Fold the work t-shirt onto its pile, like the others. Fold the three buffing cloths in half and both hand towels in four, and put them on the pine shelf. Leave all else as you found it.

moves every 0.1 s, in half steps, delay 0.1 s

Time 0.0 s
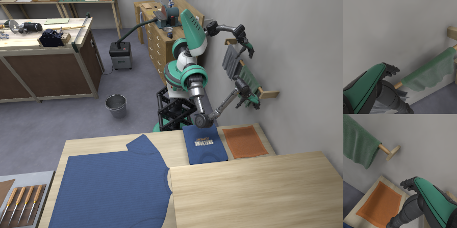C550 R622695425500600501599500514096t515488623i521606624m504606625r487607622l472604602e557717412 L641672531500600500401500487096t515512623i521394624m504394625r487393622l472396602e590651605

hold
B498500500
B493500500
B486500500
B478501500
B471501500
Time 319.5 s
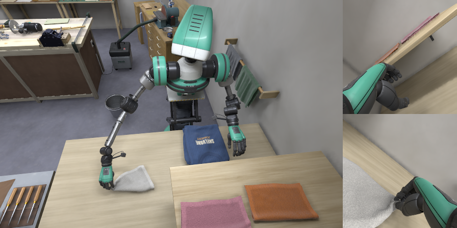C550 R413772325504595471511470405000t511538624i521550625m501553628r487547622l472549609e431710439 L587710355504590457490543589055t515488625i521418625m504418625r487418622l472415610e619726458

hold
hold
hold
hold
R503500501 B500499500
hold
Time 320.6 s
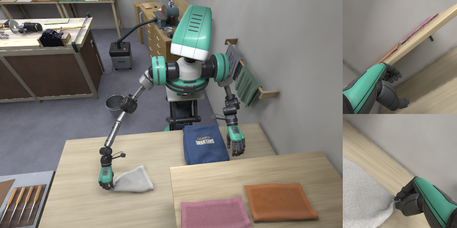C550 R413772324503595470511470405000t511538624i521550625m501553628r487547622l472549609e430710438 L586710355504590457490543589055t515488625i521418625m504418625r487418622l472415610e618726458

R510498501 B500495500
R510498501 B500494500
R511500502 B500493500
R514500503 B500493500
R514500503 B500493500
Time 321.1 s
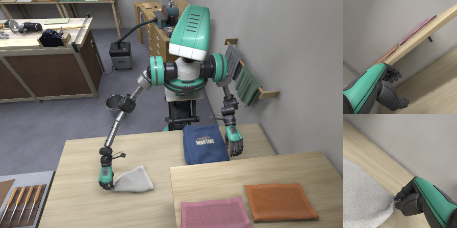C550 R413772324503596471511470405000t511538624i521550625m501553628r487547622l472549609e427711439 L583710354504590457490543589055t515488625i521418625m504418625r487418622l472415610e615726457

R516498502 B499492500
R516500502 B499491499
R517500501 B500491499
R517500501 B500491500
R522500500 B500490500
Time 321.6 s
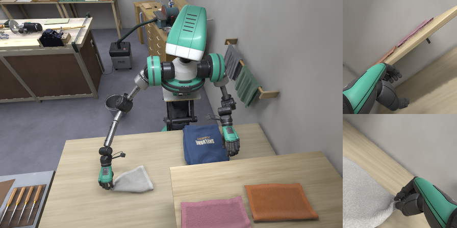C550 R413772325503595470511470405000t511538624i521550625m501553628r487547622l472549609e422712441 L578710354504590457490544589055t515488625i521418625m504418625r487418622l472415610e610726457

R521500503 B500489500
R521498503 B500489500
R523498502 B500488500
R524500504 B500488500
R525500502 B499488500
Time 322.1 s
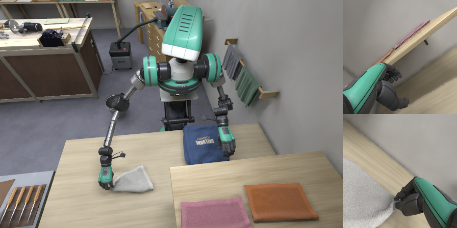C550 R413771324503595470511470405000t511538624i521550625m501553628r487547622l472549609e415713442 L572710353504590457490543589055t515488625i521418625m504418625r487418622l472415610e604726456

R527500501 B499487500
R528498503 B500486500
R527500504 B500486500
R527502501 B500486500
R530500502 B500485499
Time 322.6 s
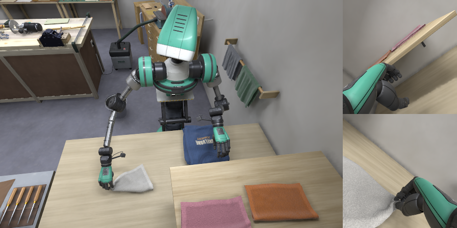C550 R413772325503595470511470405000t511538624i521550625m501553628r487547622l472549609e409714444 L565710352504590457490543590055t515488625i521418625m504418625r487418622l472415610e597726456

R530498502 B500485499
R528500503 B499485500
R531500504e504504502 B499484500
R532500505e504506502 B500484500
R531500504 B500484500
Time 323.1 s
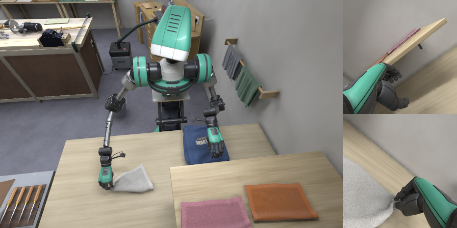C550 R413771325503595470511470405000t511538624i521550625m501553628r487547622l472549609e402717444 L556710352504590457490543589055t515488625i521418625m504418625r487418622l472415610e589725455

R533502502 B500484500
R532498501 B500483500
R533500502 B500483500
R534500504 B499483500
R534500504 B499483499
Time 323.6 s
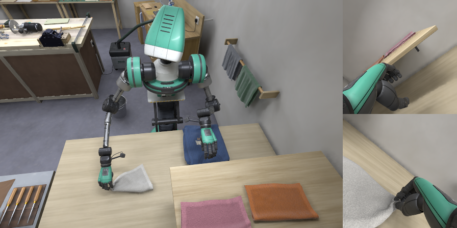C550 R413772324504595470511470405000t511538624i521550625m501553628r487547622l472549609e396720444 L547710350504590457490543590055t515488625i521418625m504418625r487418622l472415610e580726454

R535498503 B500483499
R533498502 B500483500
R534500501 B500482500
R535500503 B500482500
R534500504 B499482500
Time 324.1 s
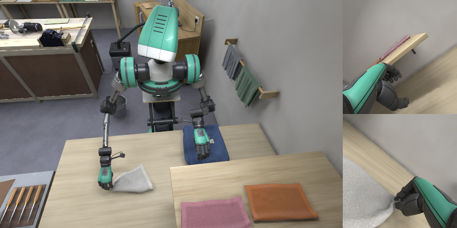C550 R412772325503595470511470405000t511538624i521550625m501553628r487547622l472549609e391723444 L538710349504590457490543590055t515488625i521418625m504418625r487418622l472415610e571726452

R534500504 B499483500
R534500504 B500483500
R535500503 B500482499
R534500501 B499482499
R533500502 B500483500
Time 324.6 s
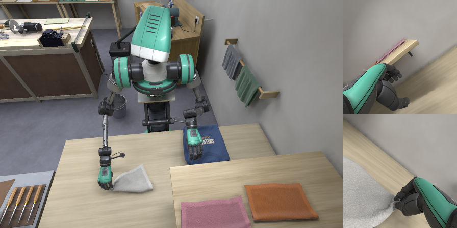C550 R412772325503595470511470405000t511538624i521550625m501553628r487547622l472549609e387727444 L528710348504590457490543590055t515488625i521418625m504418625r487418622l472415610e561726451

R534498504 B500483500
R535498503 B499483500
R535500503501500502500 B499483500
R534500504 B500483500
R533500502 B500483500
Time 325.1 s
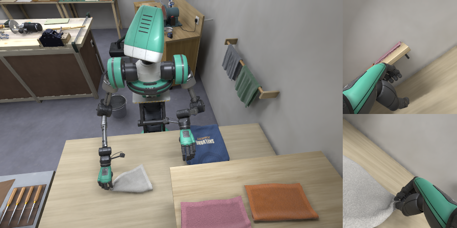C550 R412772325503596471511471405000t511538624i521550625m501553628r487547622l472549609e383729443 L519710348504590457490543590055t515488625i521418625m504418625r487418622l472415610e552726451

R532500501 B500483500
R530500502 B500484500
R531500504 B500484499
R531498504 B499484499
R530498502 B499485500
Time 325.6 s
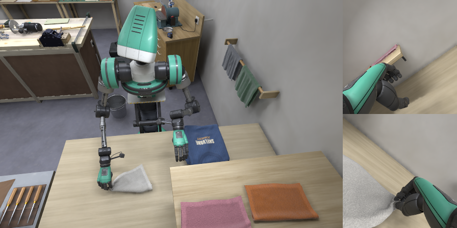C550 R411772325503596471511471405000t511538624i521550625m501553628r487547622l472549609e379731442 L509710346504590457490543590055t515488625i521418625m504418625r487418622l472415610e542726449

R528500503 B500486500
R531500504 B500485500
R530500502 B500485500
R525500502 B500486500
R525500502 B500487500
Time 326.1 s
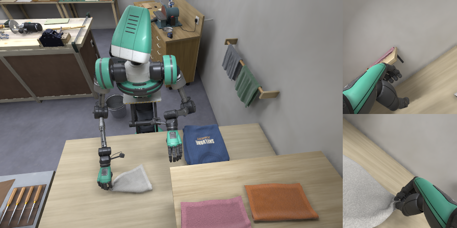C550 R411772325503596471511471405000t511538624i521550625m501553628r487547622l472549609e376733441 L501710346504590457490543590055t515488625i521418625m504418625r487418622l472415610e534726449

R525500502 B499487500
R525498502 B499487500
R524498504 B500488500
R523500502 B500489499
R523502502 B500489499
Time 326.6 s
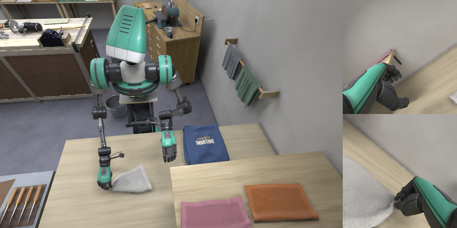C550 R411771325503596471511471405000t511538624i521550625m501553628r487547622l472549609e374734440 L494710345504590457490544590055t515488625i521418625m504418625r487418622l472415610e527726448

R521500503 B500489500
R520498501 B500490500
R519500500 B500490500
R518500502 B500491500
R516500502 B499491500
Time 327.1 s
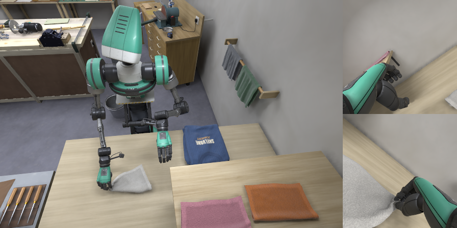C550 R411772325503596471511471405000t511538624i521549625m501553628r487547622l472549609e372734439 L489710345504590457491543590055t515488625i521418625m504418625r487418622l472415610e522726447

R516500502 B499492500
R514498503 B500493500
R513498501 B500493500
R514500500 B500494500
R512500500 B500495500
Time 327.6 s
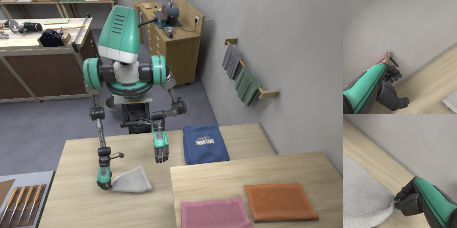C550 R411772325503596471511471405000t511538624i521550625m501553628r487547622l472549609e370735439 L485710344504590457490543590055t515488625i521418625m504418625r487418622l472415610e517726447

R510500501 B500495500
R508500502 B500495500
R507500503 B500496500
R506500501 B500497500
R506498501 B500498500
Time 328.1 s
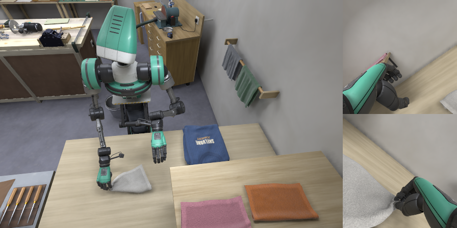C550 R411772325503596471511471405000t511538624i521550625m501553628r487547622l472549609e369735439 L482710344504590457491543590055t515488625i521418625m504418625r487418622l472415610e515726447

B500498500
R503500501
hold
hold
hold
L497514502503498501500
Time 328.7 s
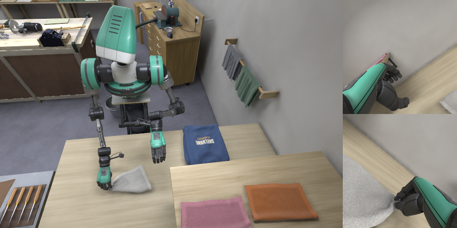C550 R411772325503596471511471405000t511538624i521550625m501553628r487547622l472549609e369735439 L481710344504590457491543590055t515488625i521418625m504418625r487418622l472415610e514726447

L492530505507494500500
L484548508511492502500
L479562509514490503500
L478568510514488503500
L476568511516488502500
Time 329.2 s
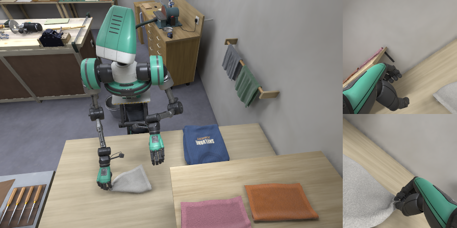C550 R411772325503596471511471405000t511538624i521550625m501553628r487547622l472549609e369735439 L479720346505593464485536592055t515488625i521418625m504418625r487418622l472415610e510728448

L476566511516488502500
L474564512516488502500
L473564513514490503500
L473564513512492504500
L470564513512492504500
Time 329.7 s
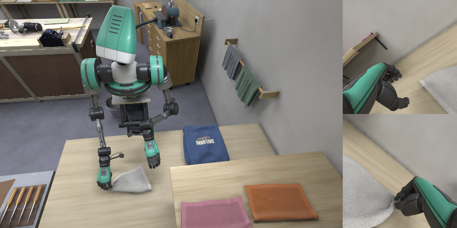C550 R411772325503596471511471405000t511538624i521550625m501553628r487547622l472549609e369735439 L472738349506597478474523594055t515488625i521418625m504418625r487418622l472415610e503732450

L468564514512492504500
L467562515511492502500e487504502
L466562513512494504500e502496492
L467560512512494504500e495498492
L466556513512492504500e490498492
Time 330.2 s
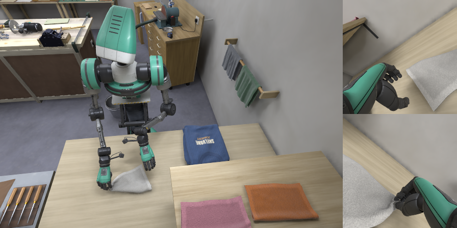C550 R411772325503596471511471405000t511538624i521549625m501553628r487547622l472549609e369735439 L463756354503599490467511594055t515488625i521418625m504418625r487418622l472415610e498733451

L470546513509494503500e498496489
L479532509507496503500e499498491
L491518504
hold
hold
